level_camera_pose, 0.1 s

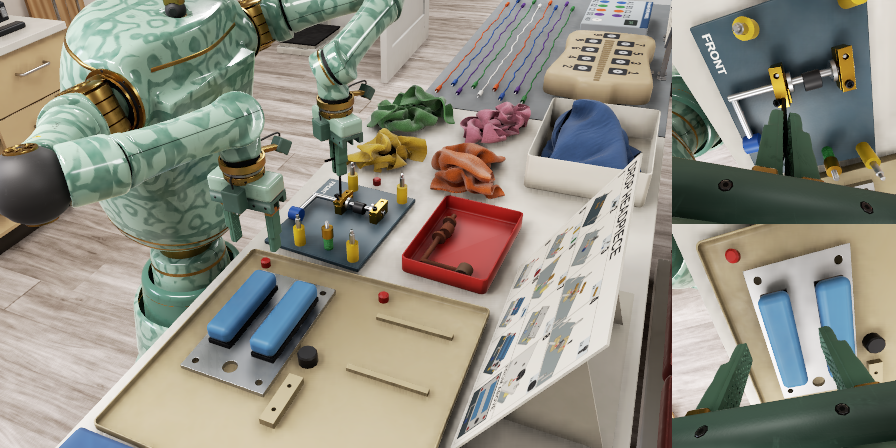R -165 596 826, 1 100 0, 90 0 -44, 64. L -29 622 1087, 0 100 1, 52 1 -85, 4. Base. Camera 737, -3 57 82, 100 6 0
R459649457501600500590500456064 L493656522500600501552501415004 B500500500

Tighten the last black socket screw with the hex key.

L492655522500600501588501452000
